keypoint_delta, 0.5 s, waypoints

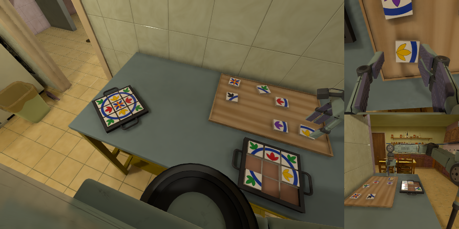R 493 442 261, -1 100 -1, 48 1 88, 58. Base. Head 20 55. Camera 511, 0 82 57, 100 0 0

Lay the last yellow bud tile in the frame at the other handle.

R511506506502500501502499501 B500500500
